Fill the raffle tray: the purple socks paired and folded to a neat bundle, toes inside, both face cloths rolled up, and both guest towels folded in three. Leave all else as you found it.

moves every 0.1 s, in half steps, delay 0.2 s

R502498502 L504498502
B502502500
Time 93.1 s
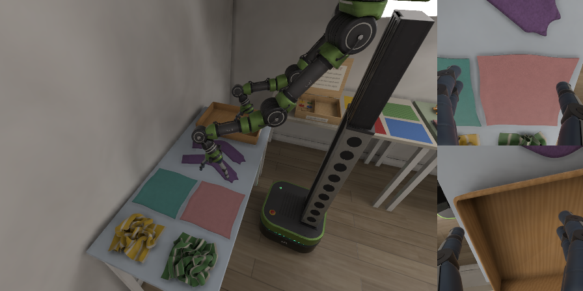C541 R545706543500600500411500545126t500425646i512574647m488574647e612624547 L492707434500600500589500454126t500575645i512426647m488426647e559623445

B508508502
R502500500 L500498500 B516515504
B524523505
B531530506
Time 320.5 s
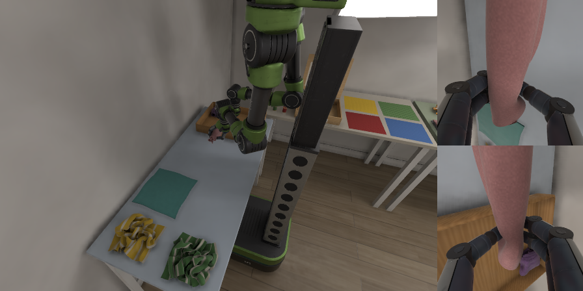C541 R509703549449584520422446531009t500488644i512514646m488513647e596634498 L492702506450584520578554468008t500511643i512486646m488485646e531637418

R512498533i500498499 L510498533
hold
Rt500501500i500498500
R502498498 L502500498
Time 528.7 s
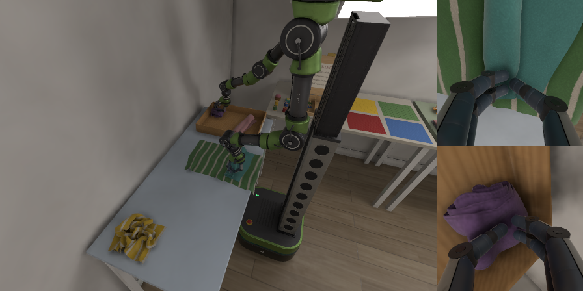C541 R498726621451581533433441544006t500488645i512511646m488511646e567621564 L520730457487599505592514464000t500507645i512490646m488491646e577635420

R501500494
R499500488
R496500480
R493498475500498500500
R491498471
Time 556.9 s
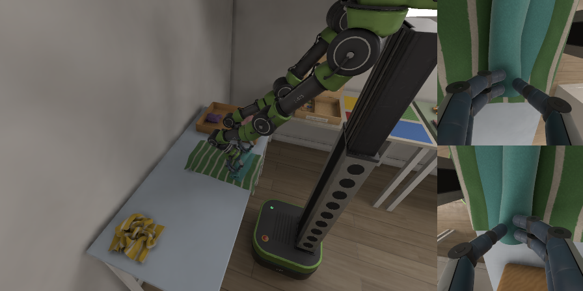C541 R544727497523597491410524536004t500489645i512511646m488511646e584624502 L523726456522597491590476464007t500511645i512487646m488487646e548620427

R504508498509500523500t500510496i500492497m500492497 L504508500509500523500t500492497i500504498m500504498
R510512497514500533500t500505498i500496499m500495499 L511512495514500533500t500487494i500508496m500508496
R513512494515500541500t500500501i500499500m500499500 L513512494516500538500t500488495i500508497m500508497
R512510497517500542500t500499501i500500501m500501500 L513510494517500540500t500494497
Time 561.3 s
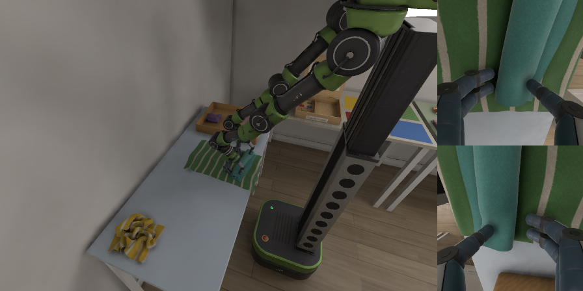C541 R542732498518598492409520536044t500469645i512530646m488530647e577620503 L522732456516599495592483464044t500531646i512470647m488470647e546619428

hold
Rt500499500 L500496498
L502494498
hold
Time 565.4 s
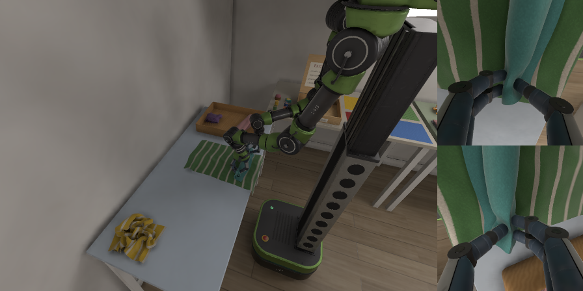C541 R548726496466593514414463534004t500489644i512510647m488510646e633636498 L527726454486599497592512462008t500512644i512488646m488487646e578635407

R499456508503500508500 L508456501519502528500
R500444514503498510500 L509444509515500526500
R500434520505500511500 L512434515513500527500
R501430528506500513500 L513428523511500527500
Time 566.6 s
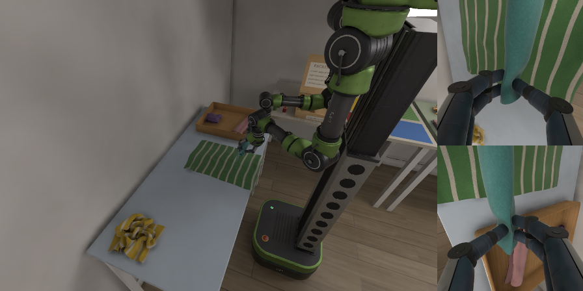C541 R552697516449584519422446531004t500489644i512510647m488510647e651634493 L534697472449584520578554469007t500511644i512486647m488486647e591636393

R542496600 L542496602
R542500600 L540500600
R536498586 L536500586
R528498569 L530500567
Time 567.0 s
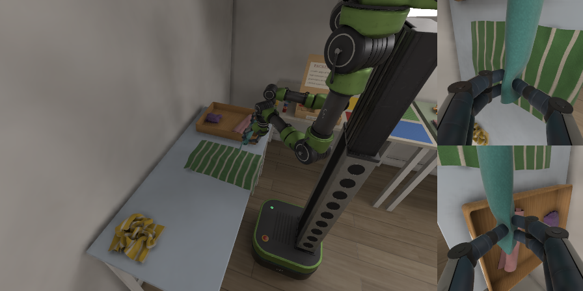C541 R559695533447582520424443530004t500489644i512510647m488510647e651634487 L541694490447582521576557470007t500511644i512486647m488486647e587636404

R519498542502500500500 L519500540
L510500519
R504498504
hold
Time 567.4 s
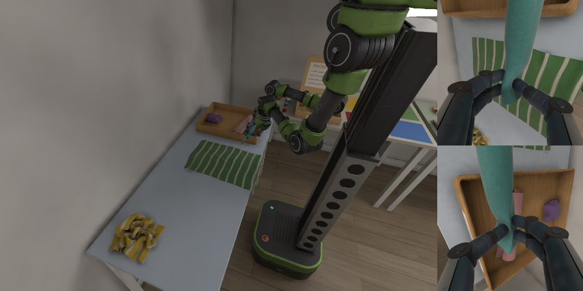C541 R563695545447582520424443530004t500489644i512510647m488510647e647634485 L546694501447582521576557470007t500511644i512486647m488486647e585635411

hold
hold
hold
R498498498 L500500498
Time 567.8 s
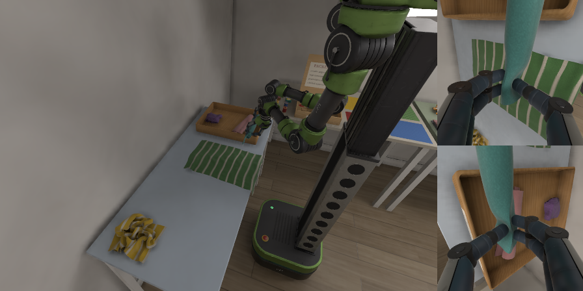C541 R563695545447582521424443530004t500489644i512510647m488510647e647634485 L546694501447582521577557470007t500511644i512486647m488486647e585635412

L500500496
L500500496
hold
hold
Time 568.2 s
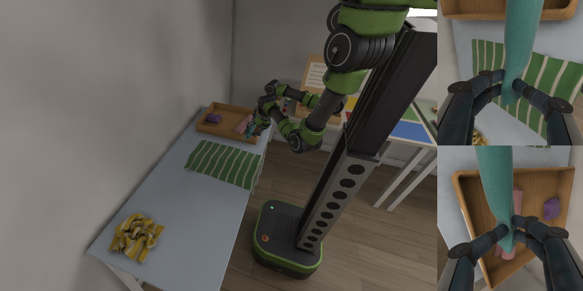C541 R563695545447582521424443530004t500489644i512510647m488510647e647634485 L546695501447582521577557470007t500511644i512486647m488486647e585635412

hold
B501499500
B507494500
B515486500
B524478500
B532471500
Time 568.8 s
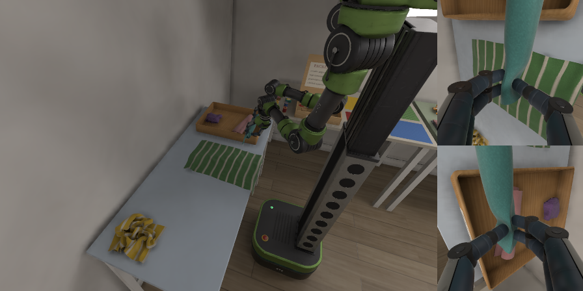C541 R562694546446582521424442530003t500489644i512510647m488510647e645634489 L545694502447582521576557470007t500511644i512486647m488486647e583635415

B539465500
B544461500
B546459500
B547458500
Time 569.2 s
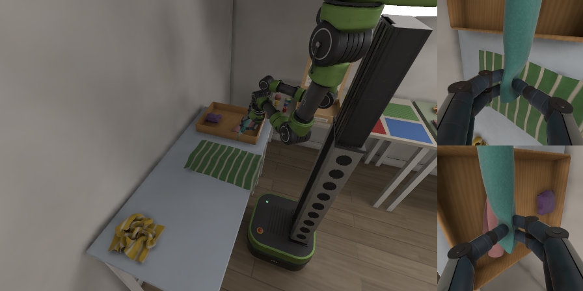C541 R553695565447582521424443530003t500489644i512510647m488510647e635634509 L536695521447582521576557470007t500511644i512486647m488486647e574635435

B546459500
B543461500
B538465500
B533470500
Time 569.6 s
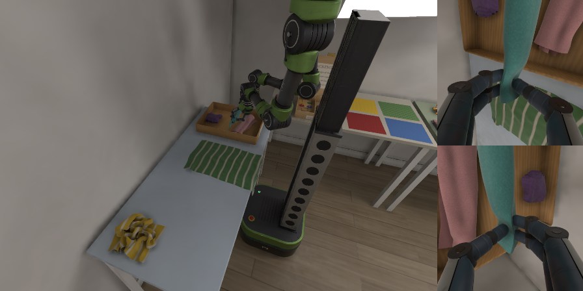C541 R540695590447582521424443530003t500489644i512510647m488510647e623634533 L523695546447582521577557470007t500511644i512486647m488486647e562635459

B526477500
B517484500
B508492500
hold
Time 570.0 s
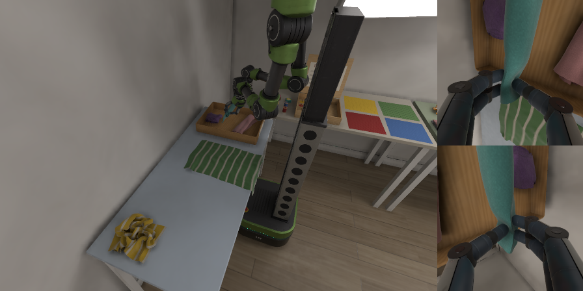C541 R532695607447582521424443530003t500489644i512510647m488510647e617634547 L515695563447582521577557470007t500511644i512486647m488486647e555635473

hold
hold
hold
hold
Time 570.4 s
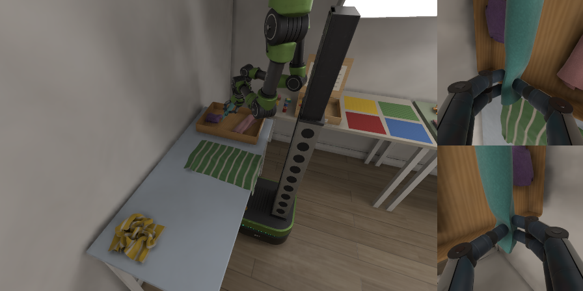C541 R532694607447582521424443530003t500489644i512510647m488510647e616634548 L515694563447582521576557470007t500511644i512486647m488486647e555635474

R498502502
R502500498
L504498496
hold
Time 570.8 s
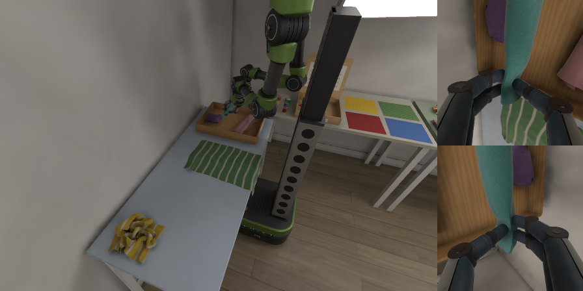C541 R531695608447582521424443530003t500489644i512510647m488510647e616634548 L515695564447582521577557470007t500511644i512486647m488486647e554635474

hold
hold
hold
hold
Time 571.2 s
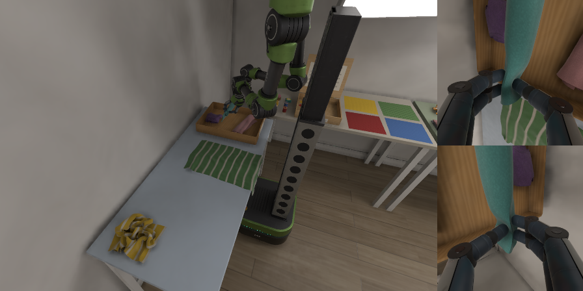C541 R532695607447582521424443530003t500489644i512510647m488510647e616634548 L515695564447582521576557470007t500511644i512486647m488486647e554635474

hold
hold
hold
R500510498497500494500 L500510498497500494500
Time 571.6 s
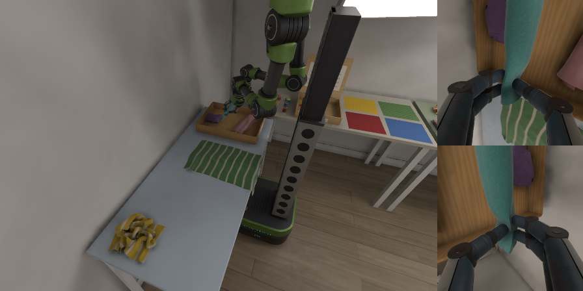C541 R532695607447582521424443530003t500489644i512510647m488510647e616634548 L515695564447582521577557470007t500511644i512486647m488486647e554635474

R498524500494500487500 L496524498494500487500
R492542503491500477500 L490542501492500479500
R490554503489500471500 L488554503489500471500
R490560503486500465500 L488560503486500467500
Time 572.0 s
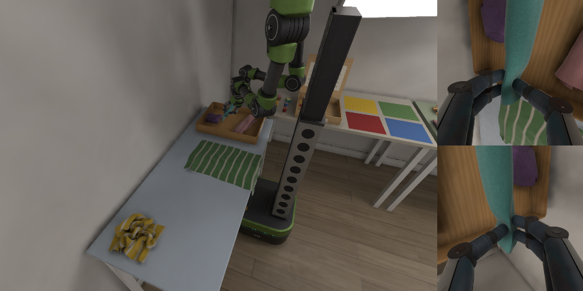C541 R532698607452586519420449532004t500489644i512510647m488510647e613635551 L515698564453586519580551468007t500511644i512486647m488486647e553634477

R492560503486500463500 L490560503486500465500
R492556501486500463500 L492556501486500465500
R492552501488500465500 L492552501488500465500
R492544501491500473500 L492544501491500471500
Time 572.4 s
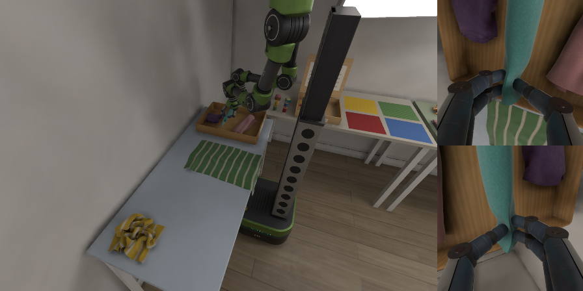C541 R530709608471595511412469535003t500489644i512509647m488509646e601636560 L513709565470595511588532465007t500512644i512487646m488487646e547631487

R488538501492500481500 L488538501494500481500
R484532504 L484532504497500488500
R481528506i500489496 L480528504500500496500
R479524506502500502500 L477524507500500502500
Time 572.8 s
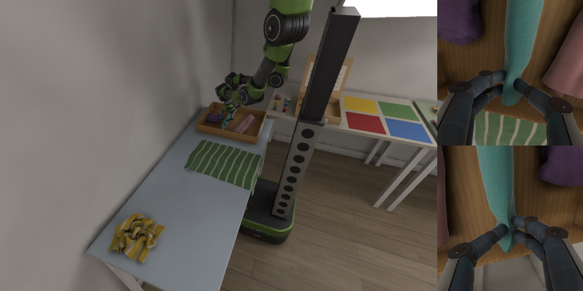C541 R528717609483598506409482536003t500489644i512509646m488509646e591636566 L511717565483598506591518464007t500512645i512487646m488487646e540626496

R475524507505500507500 L477524507503500508500
R477524507505500511500 L475522507505500511500
R477524509506500515500t500510496i500490496 L477524507506500515500
R477524509509500523500m500492497 L477524507509500523500
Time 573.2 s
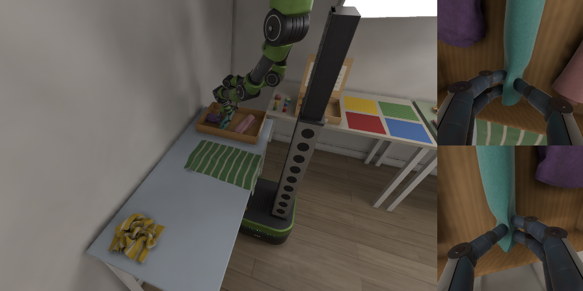C541 R524722610481598508409479536003t500489644i512509647m488509646e588635568 L507721567481598507591521464007t500512645i512487646m488487646e537623501

R477524507511500529500 L479526506511500529500
R482524504514500535500 L484526504514500535500
R490520501514500537500t500509496i500491496 L490520501514500537500
R498516500514500539500t500508497 L496516498514500537500
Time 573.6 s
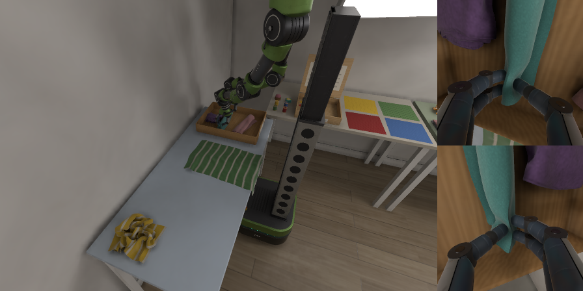C541 R519726612466593513413464534003t500489644i512509647m488510647e591636567 L502726569466593513587536466007t500512644i512487646m488487646e539624500

R502514498514500537500m500492496 L500514498516500536500
R506514497514500537500 L504514496516502536500
R506512495514500537500 L507512495514502537500
R507512495514502533500 L509508495512500533500
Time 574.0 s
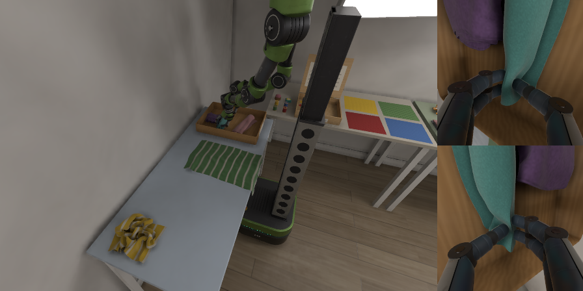C541 R519728612447583520423444531003t500491643i512510647m488510647e599636561 L501729569447583520577556470007t500511644i512486647m488486647e545628494

R507508495511502525500t500507497i500489495m500490496 L509506495511500525500
R506506497506500515500i500488495
R504506498t500507498i500487495
Rt500507497m500488495
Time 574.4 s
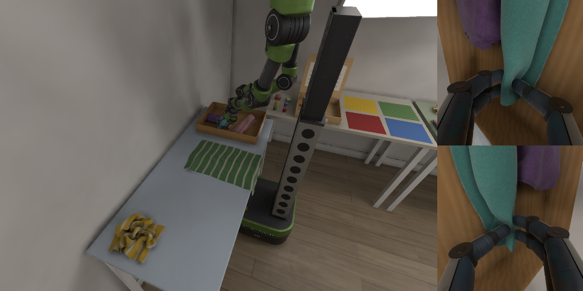C541 R520729612435572526433430527002t500492642i512511647m488511647e605636557 L503729568435572525567570473007t500510643i512486647m488486647e549630490

L500500498500500502500
Rm500489495
Rt500506498
hold
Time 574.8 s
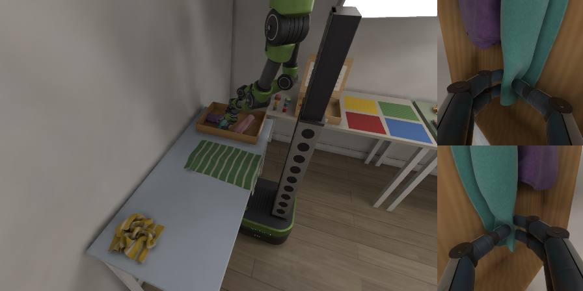C541 R520729612434571526434429526002t500493642i512512648m488511647e605636557 L503729569435571526566570474007t500510643i512486647m488486647e549631489

hold
R500502498500500498500 L500498500500500498500
R500502498500500496500t500502499i500491496m500493496 L498496500t500493497i500510496m500509496
R500500498499500492500t500491502i500503498m500504499 L498494500497500494500t500505500i500499498m500498498
R502498498497500490500t500481503i500513499m500514500 L500492498497500492500t500516502i500489500m500489500
R504496498495500489500t500479503i500515499m500515500 L502492498497500490500t500517502i500488500m500488500
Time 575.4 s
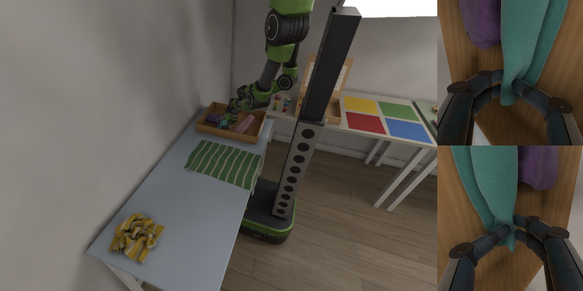C541 R520729612435572526433430526003t500492642i512512648m488512647e605636557 L502729569435572526567570474008t500511643i512485647m488485647e549631490

R507498495495500489500t500479503i500513500m500512500 L506494497495500489500t500515502i500488500m500489500
R511502493494500487500t500479503i500506500m500505500 L510496497495500489500t500507501i500495500m500495500
R515504490494500485500t500480503 L513498494494500487500t500505501i500499500m500499500
R519506490492500479500t500480503 L513500492494500481500t500504500
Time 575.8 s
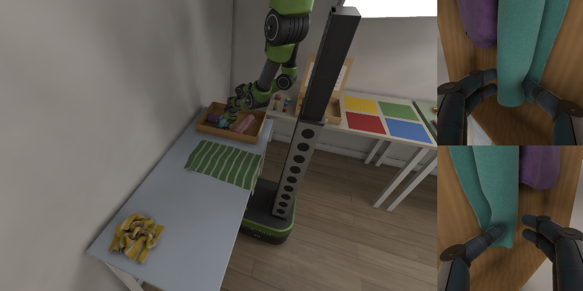C541 R520728612439576524430434528029t500481643i512527647m488526647e604636558 L503728568440576524571565472036t500527645i512473647m488473647e548630490

R521506490489500473500t500480503i500499500 L513498494491500475500
R521506492486500467500t500480503 L513498494489500471500
R519508492486500465500t500480503 L514498496488500469500
R519508490486500465500t500480503 L513500494488500469500
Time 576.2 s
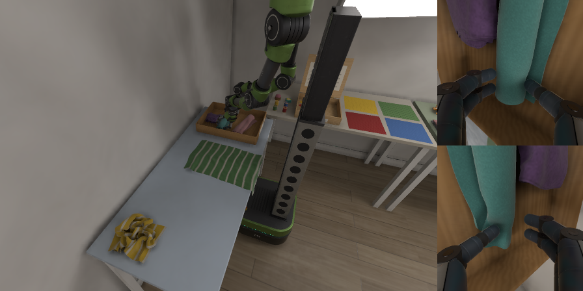C541 R522727611448583521423444530034t500476643i512527647m488527647e601636560 L505728567449584520578555469039t500529645i512473647m488473647e546629492

R521510490486500467500t500481503 L513500494488500469500t500499500i500502500m500502500
R521510490487500471500t500482503 L515500492489500471500t500494499i500505499m500505499
R521512490489500473500t500483503 L513498494489500475500t500490498i500507498m500507498
R519512490492500479500 L511500495492500481500
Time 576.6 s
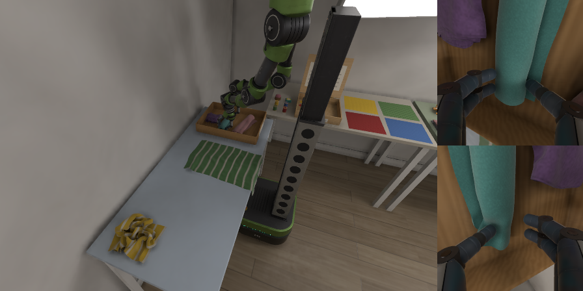C541 R524727610465592514414462534039t500471645i512527647m488527647e594636564 L508729566465593514586538466038t500530645i512474647m488474647e542626497

R515512492494500483500 L508500497494500485500t500496500i500504500m500503500
Rt500486502 Lt500500501i500501501
R509510495497500494500t500487502
R509510495t500488502 Li500501500
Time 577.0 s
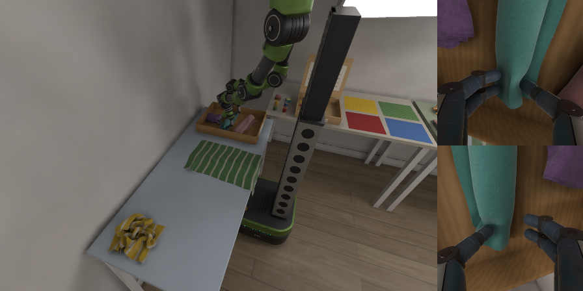C541 R526728609476597510410474535041t500469646i512527647m488527647e590636567 L510729566476597510590526464025t500521644i512479646m488479645e538624501

Rt500489502 Lt500501500
Rt500490501 Li500501500
Rt500490501
Rt500490501
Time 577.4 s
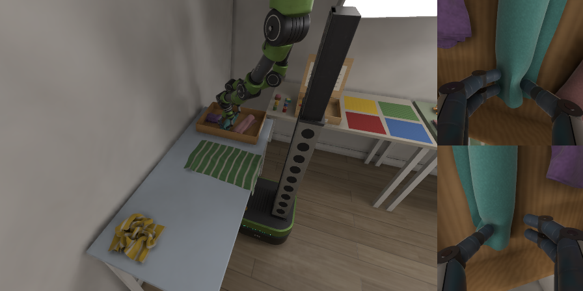C541 R526728609478597509410476536040t500469646i512527647m488527647e590636567 L510729566477597509590525464026t500523645i512479646m488479646e538623501

R507510495498500498500t500500501i500496500m500495500
R507510493495500489500t500512500i500488500m500488500 L502498498500500498500t500495499i500505499m500504499
R507510493492500479500t500513500i500488500m500488500 L502498500t500489497i500509498m500509498
R504508496489500475500t500513500i500489500m500489500 L500498500t500486495i500511496m500511497
R500508498489500475500t500505499i500496499m500495499 Lt500488496i500510497m500510497
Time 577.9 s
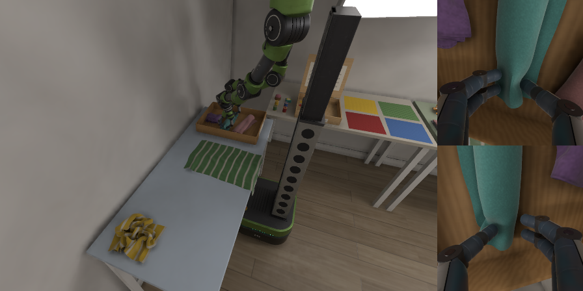C541 R528729609483598507409482536021t500480646i512518647m488518647e587635569 L510729566477597509590524464019t500519644i512482646m488482645e538623502

R502508498492500481500t500511496i500491497m500491497 L498498498t500491497i500509497m500509497
R504506498494500487500t500516493i500486495m500487495 Li500508498m500508498
R507502495500500496500 Lt500493498i500508498
R509500495502500504500 L502498498i500509498m500508498
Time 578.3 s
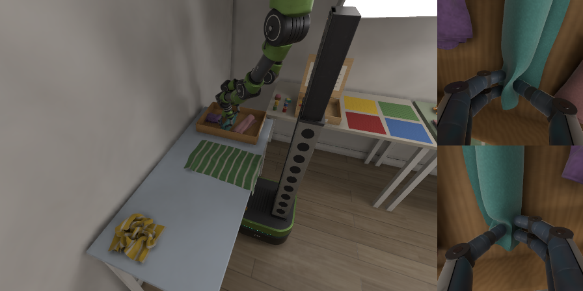C541 R528730609495600501407495537005t500489643i512511646m488510645e580634573 L509728566478597509590524464008t500512642i512486645m488487644e538623502

R513500492505500511500t500511495
R513500494506500517500i500491496 Lt500492497i500509497m500509497
R513500494508500521500t500510496m500491497 L500498498t500491497i500509497
R509498495509500523500t500509497i500491497
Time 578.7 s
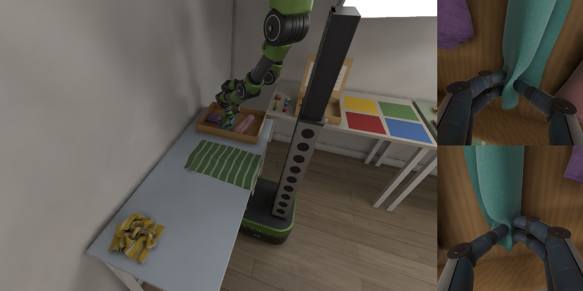C541 R529730608490599504408489537004t500490643i512511646m488510646e584635571 L509728566478597509590524464007t500512642i512487645m488488645e538623502

R506500495508500517500i500492497
R504500498 Li500510497m500509497
Rt500508497m500491497 Lt500491497
Rt500507497i500493497m500492497
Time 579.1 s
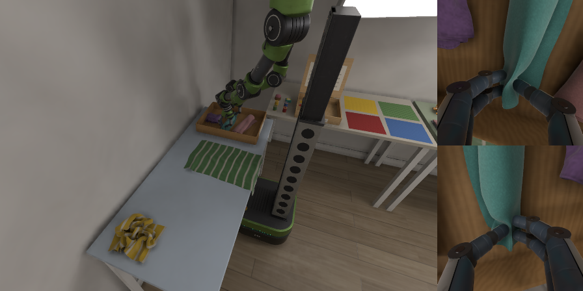C541 R530729608480598508409478536004t500490643i512511646m488511646e591636566 L509728566478597509590524464007t500512642i512487646m488488645e538623502

Rt500506498i500493498m500493497 Lt500490496i500510496m500510496
Rt500505498i500494498
R500500498500500504500m500494498 L500500498500500502500
R498498500503500508500t500504499i500494498 L500500498503500508500
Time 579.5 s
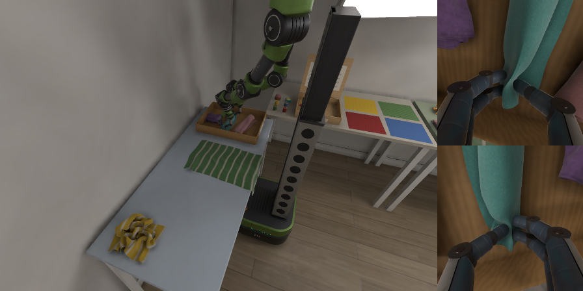C541 R530729608479597508409478536004t500490644i512511646m488511646e591636566 L509728566478597509590524464007t500512643i512487646m488488645e538623502

R492494503506500515500 L498498498506500515500
R487492506508500521500i500495498 L496498498508500521500
R481492506511500527500t500504499 L492498501509500525500
R479496506511500527500t500503499m500495498 L486498504511500527500
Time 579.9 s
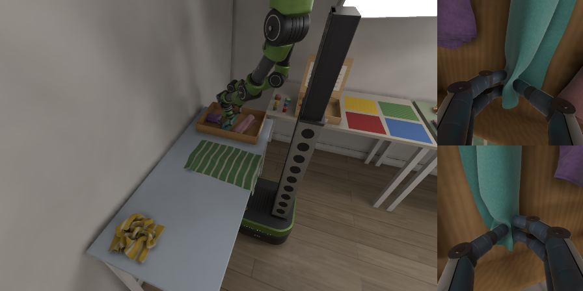C541 R528728609472595511411470535004t500489644i512511646m488511647e594636564 L509728566471595511588531465006t500512642i512487646m488488645e541626498

R477496509511500529500 L483500506511500527500i500511496
R475498509511500527500t500502500i500497499m500496499 L482500504511500525500
R475500509511500529500 L481502506511500527500
R475502509512500531500 L481502506511500529500
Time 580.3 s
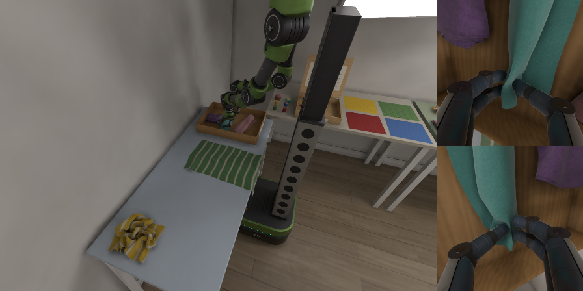C541 R524728610457589517418454533005t500489644i512511646m488511647e599636562 L506728567457589517582546467006t500511642i512487646m488488646e544628494

R481502506511500529500t500501500m500497499 L483504506511500529500m500510496
R483500506511500525500i500498500 L486504504509500525500
R488500503508500517500t500499500m500498499 L490504501506500517500
hold
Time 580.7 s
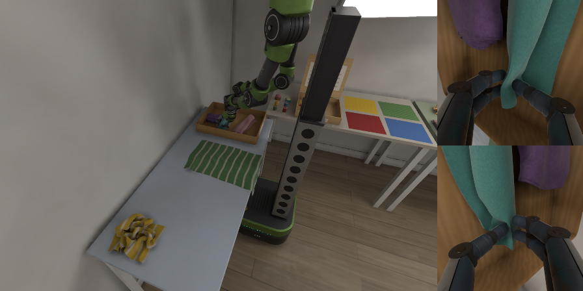C541 R520728612444580522426439530005t500489645i512511647m488511647e602636559 L502728569443579522574561471006t500510642i512487647m488487646e546629492

Ri500498499 L498500498502500504500
R500502498500500502500 L500500498
hold
hold
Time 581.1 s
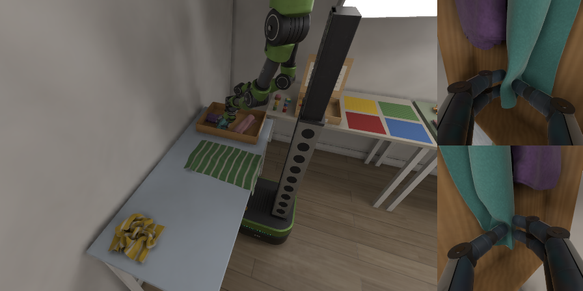C541 R519728612440577524429436528005t500489644i512511647m488511647e603636559 L501728569440577523571564471006t500510642i512486647m488487646e547630491

R496500500497500490500t500499501i500499500 L498496500497500490500
R492500501492500479500t500495501i500503500m500503500 L496494500494500479500t500498500i500505497m500504498
R492496501488500469500t500487501i500511500m500511500 L492492503488500469500t500510503i500494499m500493500
R494494501486500463500t500483501i500516500m500516500 L494492501486500465500t500518504i500486500m500485501
